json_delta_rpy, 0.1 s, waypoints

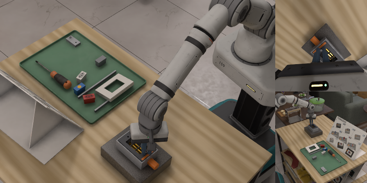R 701 132 104, 0 0 -100, 86 -51 0, 8. Camera 1292 722 1320, -44 -49 -75, -79 61 6

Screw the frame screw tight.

{"arm": {"position": {"x": -0.2, "y": 0.5, "z": 1.2}, "rotation": {"roll": 0.0, "pitch": 0.0, "yaw": -31.3}, "grip": 0.00}}
